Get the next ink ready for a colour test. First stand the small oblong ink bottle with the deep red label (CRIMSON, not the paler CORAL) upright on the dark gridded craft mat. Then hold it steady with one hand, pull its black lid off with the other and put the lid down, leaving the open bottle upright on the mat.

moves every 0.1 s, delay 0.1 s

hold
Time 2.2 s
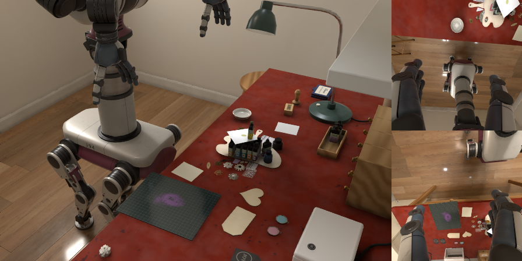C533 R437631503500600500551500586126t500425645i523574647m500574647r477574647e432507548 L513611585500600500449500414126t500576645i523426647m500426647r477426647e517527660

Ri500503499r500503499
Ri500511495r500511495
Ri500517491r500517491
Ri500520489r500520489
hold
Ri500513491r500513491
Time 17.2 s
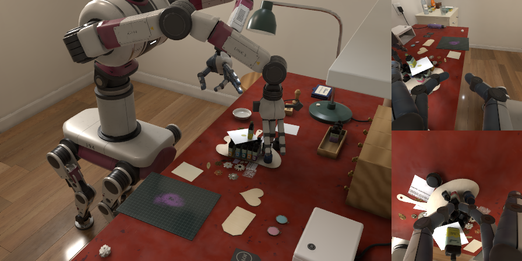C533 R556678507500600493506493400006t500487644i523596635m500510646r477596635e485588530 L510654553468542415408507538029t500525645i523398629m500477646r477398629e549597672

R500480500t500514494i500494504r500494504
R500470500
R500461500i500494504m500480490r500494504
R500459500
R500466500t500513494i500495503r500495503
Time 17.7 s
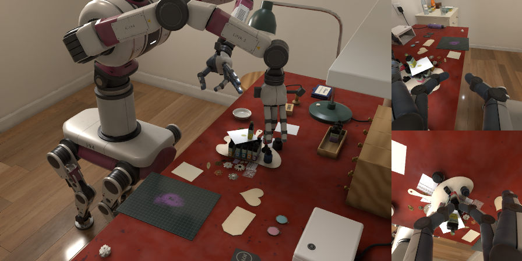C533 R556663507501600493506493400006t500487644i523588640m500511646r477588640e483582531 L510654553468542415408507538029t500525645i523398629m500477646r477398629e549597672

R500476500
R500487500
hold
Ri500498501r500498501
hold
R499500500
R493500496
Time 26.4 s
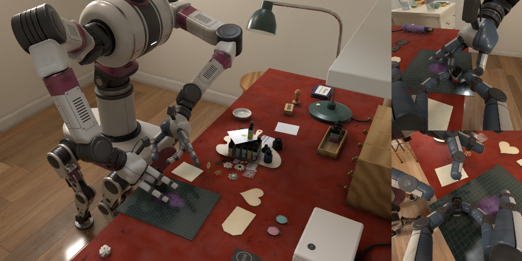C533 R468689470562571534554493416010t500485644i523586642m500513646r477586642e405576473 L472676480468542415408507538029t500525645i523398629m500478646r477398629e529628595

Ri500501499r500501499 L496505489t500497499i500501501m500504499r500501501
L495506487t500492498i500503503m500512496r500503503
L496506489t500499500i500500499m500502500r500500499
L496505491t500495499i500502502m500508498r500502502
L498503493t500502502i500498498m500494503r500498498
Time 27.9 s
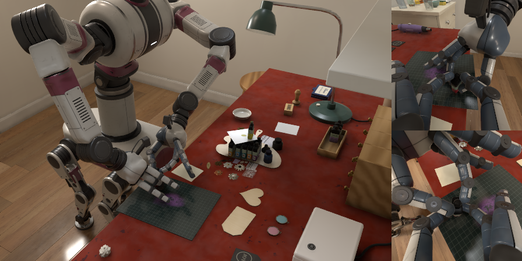C533 R468689470562571534554493416010t500485644i523584643m500513646r477584643e405576473 L470680472468542415408507538011t500516645i523401632m500488647r477401632e522629589

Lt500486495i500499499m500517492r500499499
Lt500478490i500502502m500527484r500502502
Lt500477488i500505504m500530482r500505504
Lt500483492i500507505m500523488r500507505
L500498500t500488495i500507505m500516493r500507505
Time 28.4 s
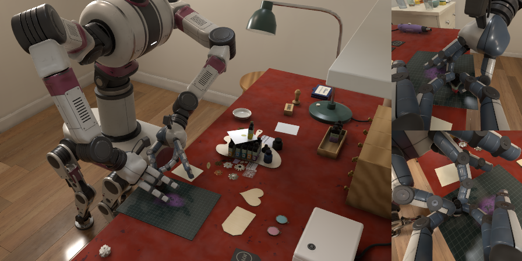C533 R468689470562571534554493416010t500485644i523584643m500513646r477584643e405576473 L470680472468542415408507538006t500513644i523404635m500490646r477404635e522629589

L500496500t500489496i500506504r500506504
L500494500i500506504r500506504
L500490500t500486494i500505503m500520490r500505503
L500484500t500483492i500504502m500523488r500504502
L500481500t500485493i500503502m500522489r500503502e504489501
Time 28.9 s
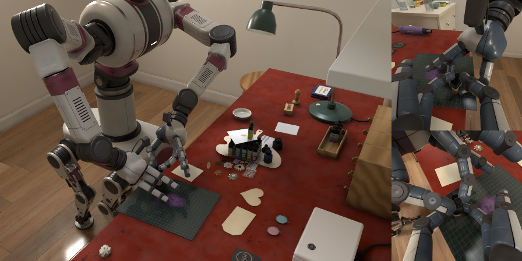C533 R468689470562571534554493416010t500485644i523584643m500513646r477584643e405576473 L470676472468542415408507538006t500514645i523414641m500490646r477413641e522627589

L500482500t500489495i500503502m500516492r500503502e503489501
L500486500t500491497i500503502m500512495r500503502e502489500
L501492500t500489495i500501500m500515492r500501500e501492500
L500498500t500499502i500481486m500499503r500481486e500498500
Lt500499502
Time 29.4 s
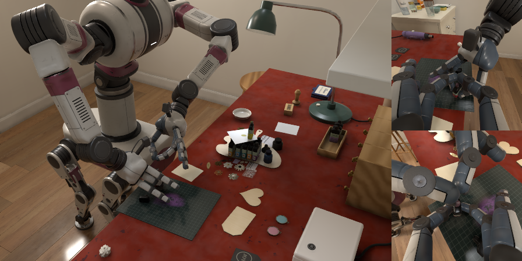C533 R468689470562571534554493416010t500485644i523584643m500513646r477584643e405576473 L470669472468542415408507538000t500509643i523417643m500496644r477417643e523621589

Lt500498501
L501500501t500505500m500493501
L502499504t500513500m500485500
Rt500509497i500504498m500485494r500504498 L504497509t500516500m500479500
Rt500503499i500501499m500495498r500501499 L507495516t500517500
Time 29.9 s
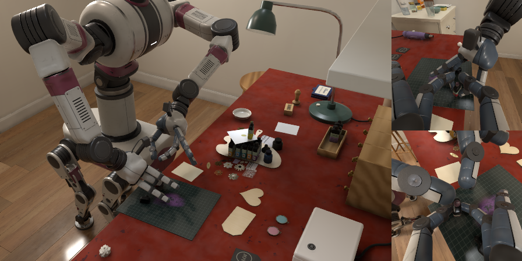C533 R468689470562571534554493416010t500485644i523584643m500513646r477584643e405576473 L470669474468542415408507538011t500515645i523398630m500486647r477398629e524621590

Rt500499500i500499500m500501500r500499500 L510494522
Rt500498500i500499501m500502500r500499501 L511493527
R500501500t500497500i500497502m500503500r500497502 L512493528500500500500
Rt500496500m500504500 L512492528
Rt500490500i500509494m500510500r500509494 L512492528
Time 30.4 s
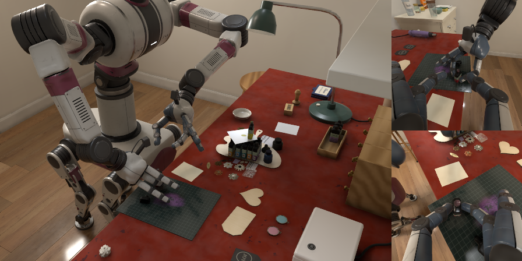C533 R468689470562571534554493416016t500483645i523583643m500516646r477583643e405576473 L476665487469542415408507538038t500529645i523398629m500472647r477398629e534621600

Ri500513491r500513491 L512493527
R500499500t500496500i500511492m500503500r500511492 L510494525
R498496499t500493500i500511491m500506500r500511491 L508495519
R495492497i500509492r500509492e504490505 L505497512
R493488495499499501500i500508494r500508494e513486508 L502499506
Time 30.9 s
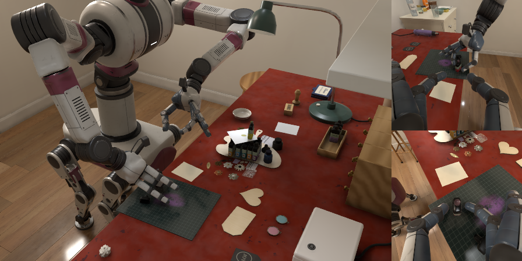C533 R467688470562571534554493416034t500474645i523596635m500525646r477596635e405576473 L481662499468542415408507538039t500529645i523398629m500472647r477398629e542619612

R492486493498496502500t500497500i500505496m500503500r500505496e520482511
R493486490495493503500e528482513 L501500500
R494486488493490505500e533483515
R495487488492488506500i500502498r500502498e538485517
R495490488492487507500e539489517
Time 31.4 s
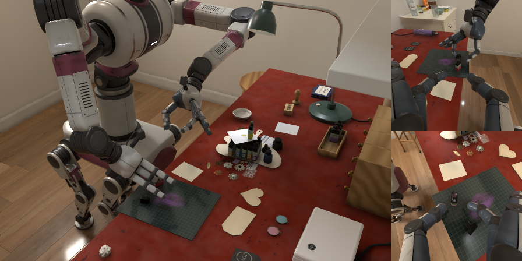C533 R463680465554577534564490424041t500470645i523600632m500529646r477600632e416567479 L482662500468542415408507538039t500529645i523398629m500472647r477398629e543618614

R497494488491486507500e536494515
R498498489491486506500e530498512
R499502490491486506500e523500509
R499504490491486507500
R499504490491487507500
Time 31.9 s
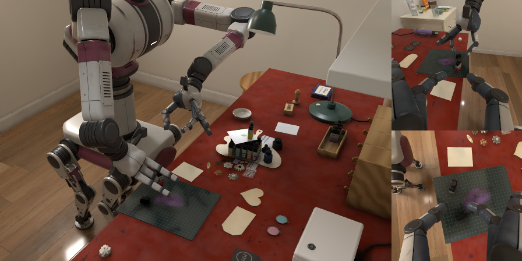C533 R462679459535588532582487445042t500470645i523601630m500529646r477601630e433564486 L482662500468542415408507538039t500529645i523398629m500472647r477398629e543618614

R499504490491487507500
R499504490490486507500
R499504490490487506500
R499503491491487506500
R500503492492488506500
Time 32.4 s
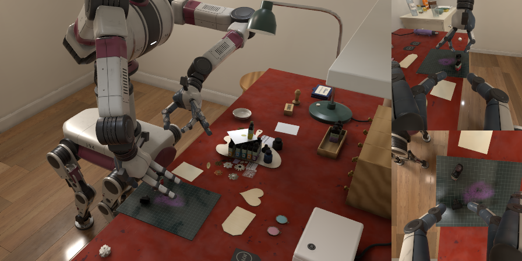C533 R460681453517596523594491468042t500470645i523601630m500529646r477601630e443565490 L482662500468542415408507538039t500529645i523398629m500472647r477398629e543618614

R500503493494491505500
R500502495496494503500
hold
hold
hold
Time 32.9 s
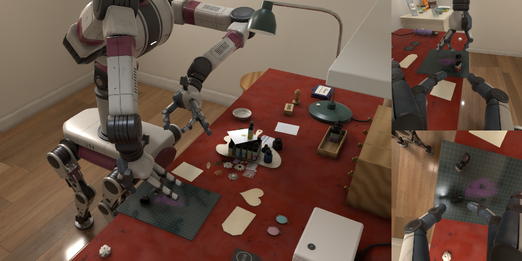C533 R460682451509598517598495481042t500470645i523601630m500529646r477601630e448566493 L482662500468542415408507538039t500529645i523398629m500472647r477398629e543618614

R500504501499500500500
R500508501
R500513500
R501515500
R501513501
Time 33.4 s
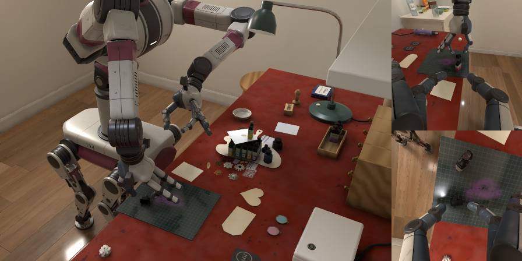C533 R460687451509598516598494481042t500470645i523601630m500529646r477601630e448567492 L482662500468542415408507538039t500529645i523398629m500472647r477398629e543618614

R501510502
R500507501
R500506501
R500503500499500501500
hold
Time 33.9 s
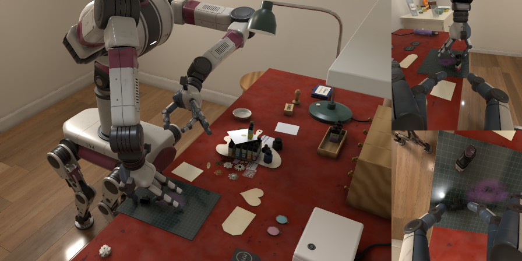C533 R461690451508598516598495481041t500470645i523601630m500529646r477601630e448570490 L482662500468542415408507538039t500529645i523398629m500472647r477398629e543618614

R500503500500500500500
Rt500503500i500501499m500496500r500501499
Rt500507500m500493500
Rt500506499m500491498
Rt500515496i500498501m500479493r500498501
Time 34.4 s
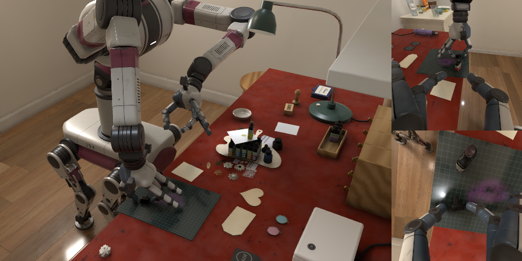C533 R460691451507599516598496481036t500471645i523601631m500525646r477600631e449570491 L482662500468542415408507538039t500529645i523398629m500472647r477398629e543618614

Rt500525491i500495504m500468485r500496504
Rt500525491i500493505m500469485r500493505
Ri500495504r500494504
R501499500t500523491i500497502m500470485r500494504
R501497500i500499501r500493504e501497503
